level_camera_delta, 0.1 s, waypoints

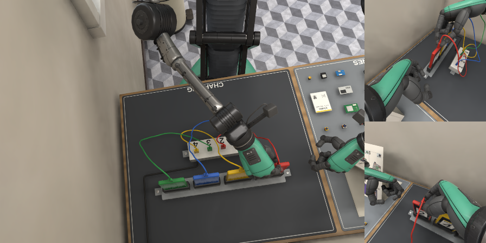R 177 837 182, 53 84 10, 22 -3 -98, 0, tips 18 39 124, 16 55 125, 7 45 63, -10 43 56, -22 42 51. L 297 885 229, -43 79 43, 50 -19 85, 13, tips 18 -27 107, 17 -67 108, 6 -44 74, -10 -40 66, -22 -39 59. Base. Camera 1021, -9 93 35, 100 10 0

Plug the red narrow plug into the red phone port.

R500514501501496501500t500523490i505477489m500499500r500500500l500500500 L500501498500501501501t500501500i501501500m500500500r500500499l500500500 B500500500
